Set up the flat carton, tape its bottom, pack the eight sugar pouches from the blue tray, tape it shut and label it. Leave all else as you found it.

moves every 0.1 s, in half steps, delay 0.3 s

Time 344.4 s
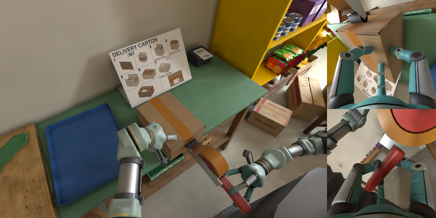C552 R562670287416492447481597516046t500492646i525525644m457522646e680676337 L503658335535579549453561436049t500532647i528484646m472483647e491613236

R498502506
R498502506500500500500 Li496509499
R499486502493500495500
R500462500483500488500
R503434497473500480500
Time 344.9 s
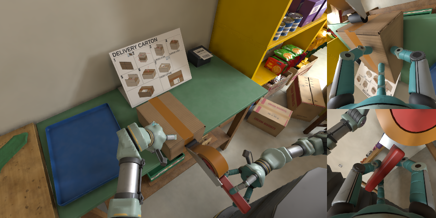C552 R562671287416492447481597516046t500492646i525525644m457522646e680677336 L503658335536579549453561436049t500532647i528484646m472483646e491613236

R506416494464500475500 Li497509499m501505500
R506406494461500471500
R506406494460500471500 Lm500505500
R506406496460500471500
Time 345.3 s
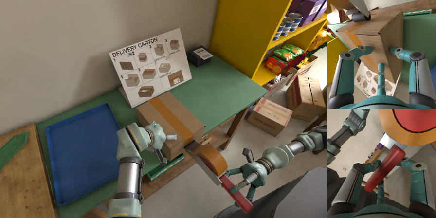C552 R562665287415493448488599507046t500492646i526526645m457522646e678672341 L503658335536579549453561436049t500532647i528484646m472483646e491613236

R508406496460498469500
R516400502462492469500 Li497508499m499505500
R528394510466486471500
R537396515471480475500
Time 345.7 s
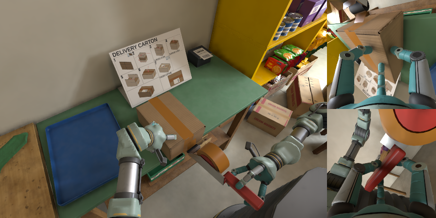C552 R563651286414495449504599484046t500492646i526526645m457522646e671653356 L503658335536579549453561436049t500532647i528484646m472484646e491613236

R541402517474480478500
R533424514480482484500
R524444509487488489500 Lm498505500
R513468505
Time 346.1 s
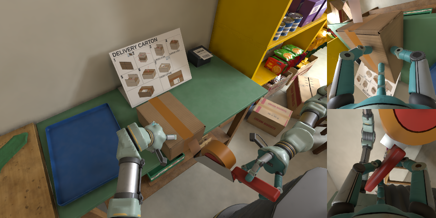C552 R567636287417499444522592467046t500492646i526526645m457522646e670635363 L503658335536579549453561436049t500532647i528484646m472484646e491613236

R506482502498496499500
hold
Lm498504500
Li498508500
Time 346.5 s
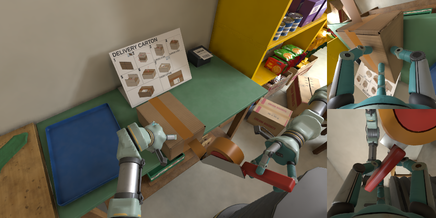C552 R571628288421500439531587461046t500492646i526526645m457522646e674625365 L503658335535579549453561436049t500532647i528484646m472484646e491613236

hold
R497500501
R484512509502506501500 Li498508500m497505500
R468526518500510500500
R454538528498516499500
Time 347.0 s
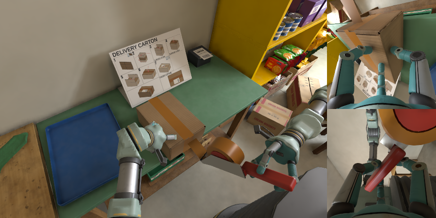C552 R571628289422500438531587461046t500492646i526526645m457522646e675625365 L503658335536579549453561436049t500532647i528484646m472483646e491613236

R446542532498516499500 Li499507500
R446542534498518499500
R449542531498516499500
R461540526495514496500
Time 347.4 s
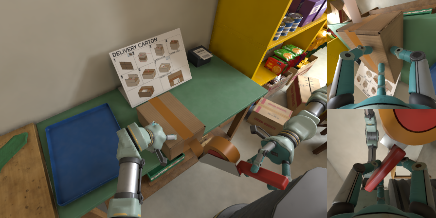C552 R568631291419500441530586459046t500492646i526526645m457522646e673628365 L503658335536579549453561436049t500532647i528484646m472484646e491613236

R474536520492508493500
R484532515488504492500 Li500507500
R490528511486502491500
R493520508
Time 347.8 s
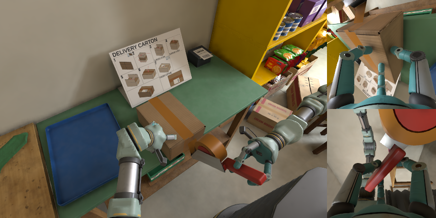C552 R559638296414500448527585454046t500492646i526526645m457522646e669635363 L503658335536579549453561436049t500532647i528484646m472483646e491613236

R497510503495500496500 Lm496505501
hold
hold
hold
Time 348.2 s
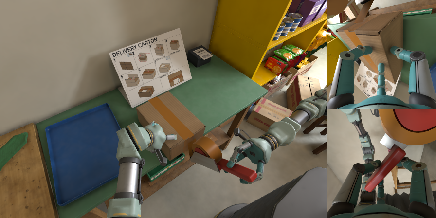C552 R557643298414501450531579448046t500492646i526526645m458522646e669639362 L503658335536579549453561436049t500532647i528484646m472484646e491613236

R505512498499500497500
R510528495493500495500 Li501507501
R515544495490500492500
R517546493488500492500
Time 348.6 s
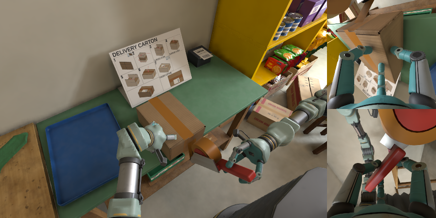C552 R557644298414501450532578447046t500492646i526526645m458522646e669639362 L503658335535579549453561436049t500532647i528484646m472484647e491613236

R512534496 Li501507500m495504500
R508518496
hold
hold
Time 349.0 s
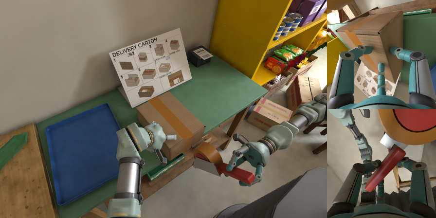C552 R559650297414502450535574442046t500492646i526526645m458522646e671643360 L503658335535579549453561436049t500532647i528484647m472484647e491613236

hold
R527472525504502499500 L505496493
R553446549508504496500 L505474485
R577422570510508495500 L507456462m496505501
R588412576513508494500 L508440435i501506500
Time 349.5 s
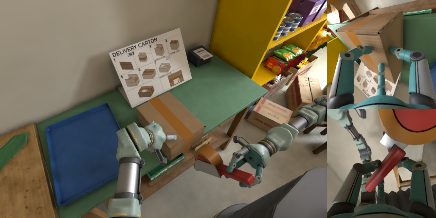C552 R560652297414502450536573441046t500492646i526526645m458522646e672645359 L503658335536579549453561436050t500532647i528483646m471483646e491613236

R589412577513508494500 L505436408501502503500i500497500m503498500
R588416580513508494500 L502442393502510505500i499494500m504496500
R582428587511508493500 L494456404504528512500
R575440595511508493500 L490466428506550519500i500497500
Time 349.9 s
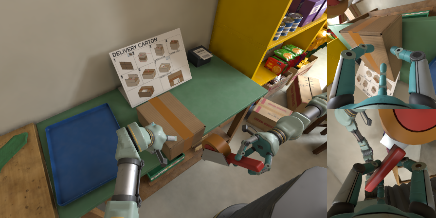C552 R568643306412506452536573443046t500492646i526526645m458522646e684632363 L503654331535581548453559435050t500532647i529490647m467488647e490610232

R568458607513508494500 L486474450508566524500
R563472616513508494500e576448466 L484476462511574527500e502486507
R557486625513510494500 L483476464511576527500e503470516
R554496628513510494500 L482476466513578530500
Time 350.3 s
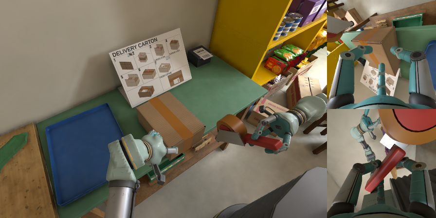C552 R581632319411513457537575445046t500492646i526526645m458522646e702615361 L502647316535581546443558441050t500532647i528484647m471484647e488606219

R551502631513510492500 L483476464513578530500
R550506633513508492500 L482476466513578530500
R548508634513508492500 L482478466513578530500
R548508634513508492500 L484478467511576529500
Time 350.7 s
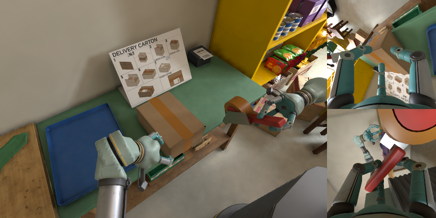C552 R590630339409518462538577448046t500492646i526526645m458522646e713608355 L500643310540585536418550472050t500532647i529484647m471484647e488602220

R548508634513510492500e492492504 L485478465513576530500
R547506631513510492500e487490508 L485478465513576530500
R544506620513510494500e481488510 L483476464513578530500
R538504603510508495500e478496513 L483478464511578529500
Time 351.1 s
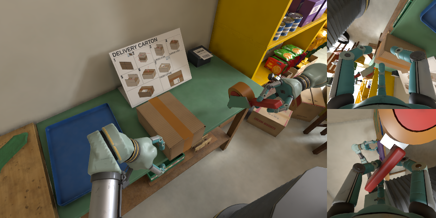C552 R597631360409525467539578451046t500492646i526526645m458522646e716607353 L497640305538589525408536512050t500532647i529484647m471484647e489597221

R529502578508506496500 L483478464511578529500
R519500554508504496500 L484478462511576529500
R511498529 L484478462513576530500
L484478462513576528500
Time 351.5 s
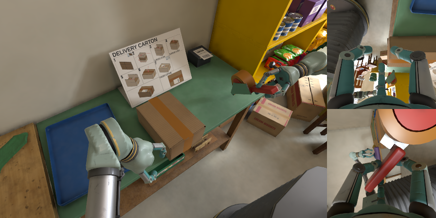C552 R604633380409530473540579453046t500492646i526526645m458522645e715606354 L494637300532593517416520551050t500532647i529484647m471484647e490592221

L485480465512570526500
L487482470511562523500
L492486476508548520500
L493490483505534515500
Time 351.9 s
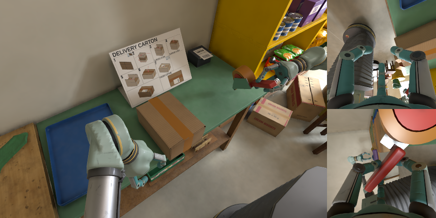C552 R606634387409532475540579454046t500492646i526526645m458522645e713606355 L491635294523597511442504581050t500532647i529484647m471484647e490588218

hold
L498494493501510503500
hold
hold
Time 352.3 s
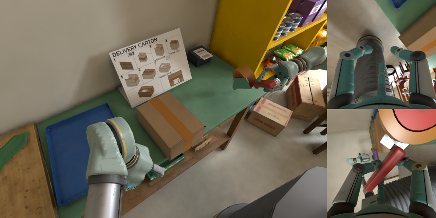C552 R606634387409532475540579454046t500492646i526526645m458522645e713606355 L489632290515598510468495595050t500532647i529484647m471484647e491586215

hold
hold
hold
hold
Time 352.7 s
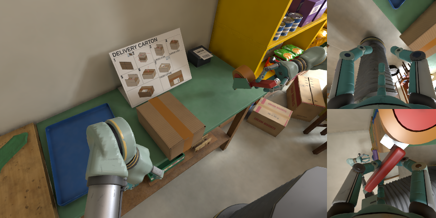C552 R606634387409532475540579454046t500492646i526526645m458522645e713606355 L489632290514598510472494596050t500532647i529484647m471484647e491585214

R501494496
hold
hold
R501494496
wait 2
B502501500
B510502500
L499500497 B521505500
B532507500
B541510500
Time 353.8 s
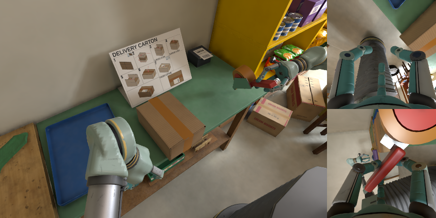C552 R606633387409532475540579454046t500492646i526526645m458522645e712606356 L489632290514598510472494596050t500532647i529484647m471484647e490585215

B549511500
B553512500
B555512500
B554513500
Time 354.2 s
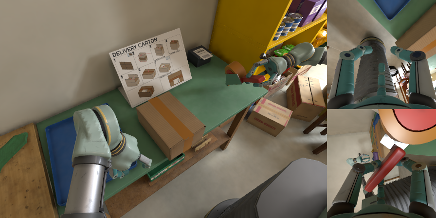C552 R596634396409532475540579454046t500492646i526526645m458522645e704606363 L479632299514598510472494596050t500532647i529484647m471484647e482585223

B551512500
B544510500
B536508500
B526506500
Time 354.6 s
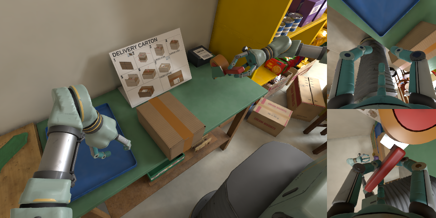C552 R579634411409532475540579454046t500492646i526526645m458522645e688606377 L462632314514598510472494596050t500532647i529484647m471484647e466585237

L506492494 B515504500
hold
hold
hold
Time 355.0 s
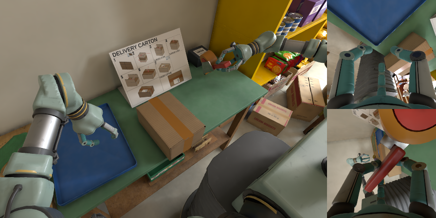C552 R569634420409532475541579454046t500492646i526526645m458522645e677606387 L451633323514598510472494596050t500532647i529484647m471484647e455585247

hold
hold
hold
hold
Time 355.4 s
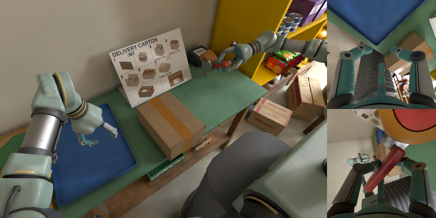C552 R570633420409532475540579454046t500492646i526526645m458522645e676605388 L452632323514598511472494596050t500532647i529484647m471484647e454585247

hold
hold
hold
hold
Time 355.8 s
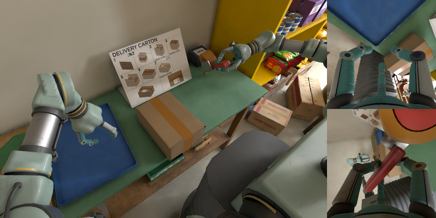C552 R569634420409532475540579454046t500492646i526526645m458522645e676606389 L451632323514598510472494596050t500532647i529484647m471484647e454585248

R503514497508490490500
R508532496513478481500
R512548496518468473500
R517552495521464471500
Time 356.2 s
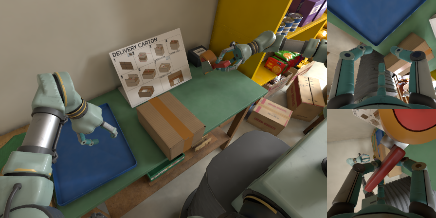C552 R569634420409532475540579454046t500492646i526526645m458522645e676606388 L451632323514598510472494596050t500532647i529484647m471484647e454585248

R521546495523462470500
R528540493523462470500
R532534492525462473500
R535532491525462473500
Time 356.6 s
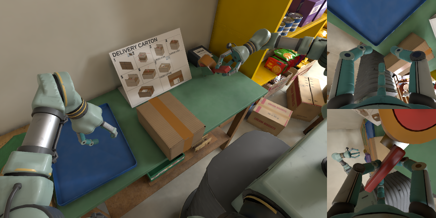C552 R571642420419546464557576468046t500492647i526526645m458522645e671604391 L451632323514598510472494596050t500532647i529484647m471484647e454585248

R538530494526462475500
R540530495526462475500
R544528497528462476500
R546528497528462476500t500514493
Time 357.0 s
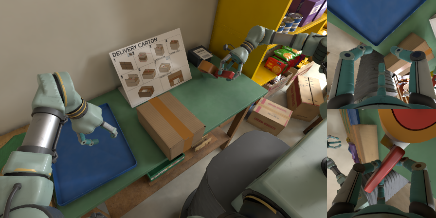C552 R577649418437563455573568493046t500491647i527525645m458522645e663601394 L451632323514598510472494596050t500532647i529484647m471484647e454585248

R547530498530462477500i504485499m502493500
R549532500531462479500
R548534502533464480500i503487499e487476502
R547534504534464482500
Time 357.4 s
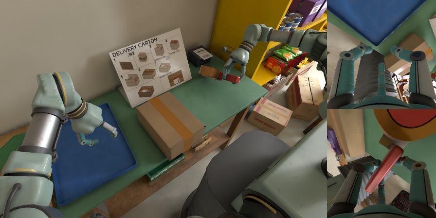C552 R583654418453575454580558514046t500490647i528523645m459523645e660598395 L451632323514598510472494596050t500532647i529484647m471484647e454585248

R549538507536466483500
R549542507536466483500
R550546507538468484500
R548548509539470486500
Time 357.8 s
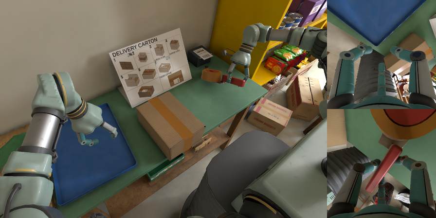C552 R591660419471587460580545539046t500490648i528522645m459523645e659595395 L451632323514598510472494596050t500532647i529484647m471484647e454585248

R543548509538474490500
R537548509537478492500e528522493
R531546509536482496500e531526492
R525544507533486497500e528530493
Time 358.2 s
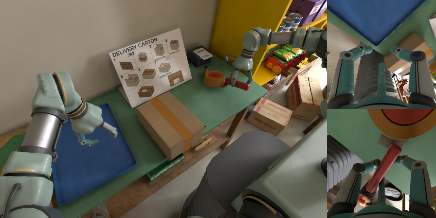C552 R599668421484595474575529560046t500489648i529521645m460524646e661594394 L451632323514598510472494596050t500532647i529484647m471484647e454585248

R521540506530490500500e526526492
R518536502525492502500e522520493
R513524500e512514496
hold
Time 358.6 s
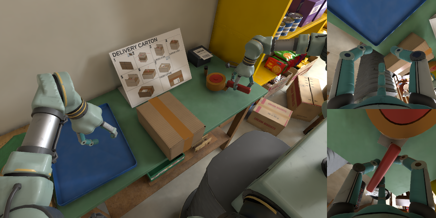C552 R604676423489599491569514571046t500489648i529520645m460525646e667597392 L451632323514598510472494596050t500532647i529484647m471484647e454585248

hold
hold
hold
R507498509501502498500
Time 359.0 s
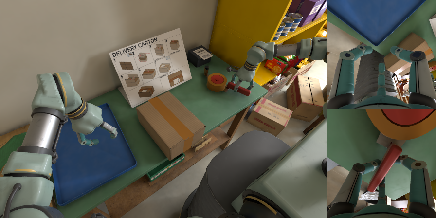C552 R605680424488599499566509574046t500490648i529520645m460525646e671599391 L451632323514598510472494596050t500532647i529484647m471484647e454585248

R512498521501504498500
R516498531501506498500
R516498533500506500500
R510496525
R505496515
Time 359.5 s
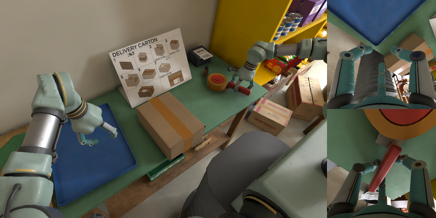C552 R606681426488599500567508574046t500490648i530520645m461526646e671600391 L451632323514598510472494596050t500532647i529484647m471484647e454585248

R502496505
R502496501501502498500
hold
hold
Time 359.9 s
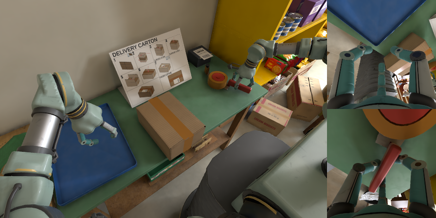C552 R608681430487599500568509572046t500490648i530520645m461526646e671600391 L451632323514598510472494596050t500532647i529484647m471484647e454585248

Rt500500498i509505500m490506500
Rt500492499i514508502m486508500
Rt500492498i514508501m485508499
R501498498t500492498i514508500m485507498
Rt500490499i515508499m492503500
Rt500486501m495500501
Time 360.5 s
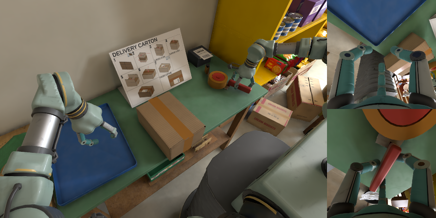C552 R608681430488599500569508572064t500486646i540525647m451532647e670600391 L451632323514598510472494596050t500532647i529484647m471484647e454585248

Rt500487502i509503500m497499502
Ri506502500m497500501
Ri505502500m496501500
Rm496502500
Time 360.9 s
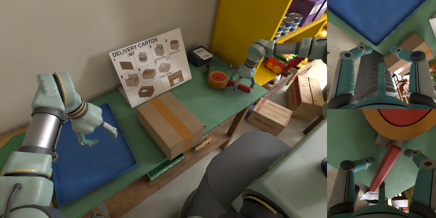C552 R608681430488599500569508572093t500471646i555533646m440536646e670600391 L451632323514598510472494596050t500532647i529484647m471484647e454585248

hold
Rm498501500
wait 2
R502478501
R504458501
R505428504
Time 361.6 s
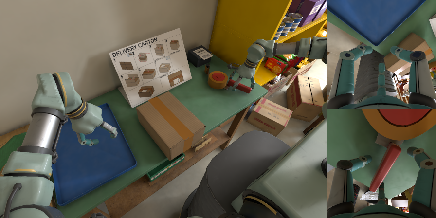C552 R608681430488599500569508572104t500466647i561535646m434538647e670600391 L451632323514598510472494596050t500532647i529484647m471484647e454585248

R504408501
R504402501
R503410499
R503432499
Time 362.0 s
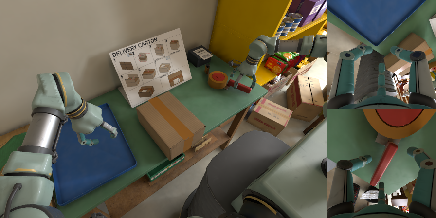C552 R608675431488599500569508572105t500466647i561535646m434538647e671598390 L451632323514598510472494596050t500532647i529484647m471484647e454585248

R503454499
R501474498
R501486498
hold
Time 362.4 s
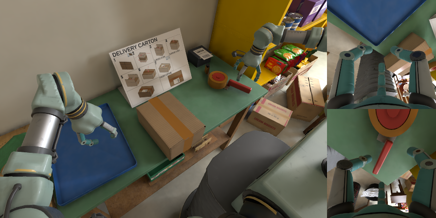C552 R609662431488599500569508572105t500466647i561535646m434538647e672593389 L451632323514598510472494596050t500532647i529484647m471484647e454585248

hold
hold
R490494517499520508500t500505500i496497501m503498500
R476492536500542517500i489493501m510494500
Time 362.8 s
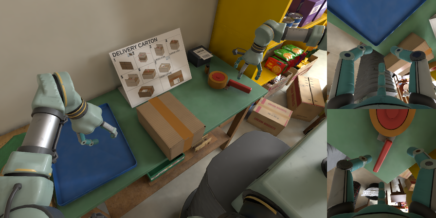C552 R609660431488599500569508572105t500466647i561535646m434538647e672592389 L451632323514598510472494596050t500532647i529484647m471484647e454585248

R467490552499562525500i489494500m510494500
R462490559500570530500i491495500m509495500
R462488559500572530500i490494500m510494500
R463488561500574530500i490494500m510494500e483512511
R462488559500574530500i490494500m510494500e484508509
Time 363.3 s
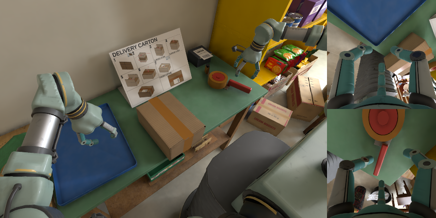C552 R606659435482598502579513560088t500471647i552530647m442533647e671593389 L451632323514598510472494596050t500532647i529484647m471484647e454585248

R462488559502572530500i490494500m510494500
R462488559502572530500i490494500m510494500
R462488559502572530500i489494500m510494500
R460488560500574530500i490494500m510494500
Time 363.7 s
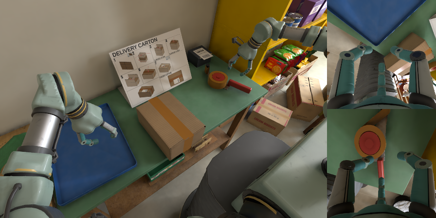C552 R599658445470595511593527526070t500471647i541524647m454527647e670595391 L451632323514598510472494596050t500532647i529484647m471484647e454585248

R460488560500574530500i495497500m511494500
R458490559500572530500t500502499i497498499m503499499
R458488557502572530500t500508497i490494496m509495497
R458490557502572530500t500501500i498499500m502499500
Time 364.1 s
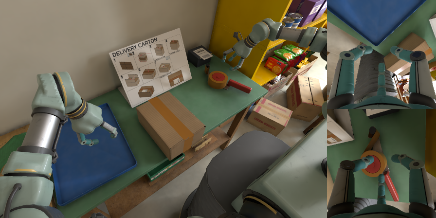C552 R593656455462589525590542490052t500471647i529516647m466520647e667597392 L451632323514598510472494596050t500532647i529484647m471484647e454585248

R459488555502572530500t500503499i494497498m507496498
R462490552501566528500t500495501i504502501m501499501
R467490545499558525500t500496501i504502501
R475490536500544519500
